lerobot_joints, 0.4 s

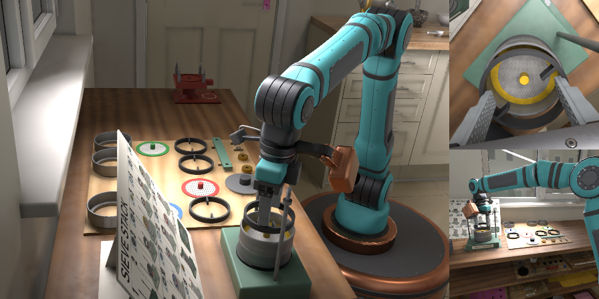R joints -34 17 82 0 81 -103, 698 434 145, 0 0 -100, -68 -73 0, 71. Camera 1098 1099 647, -37 -82 -44, -93 37 7
{"j1.pos": -34.3, "j2.pos": 17.2, "j3.pos": 81.8, "j4.pos": -0.1, "j5.pos": 80.9, "j6.pos": -102.9, "grip.pos": 64}

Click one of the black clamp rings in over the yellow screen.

{"j1.pos": -34.3, "j2.pos": 17.3, "j3.pos": 82.9, "j4.pos": 0.0, "j5.pos": 79.7, "j6.pos": -102.9, "grip.pos": 74}
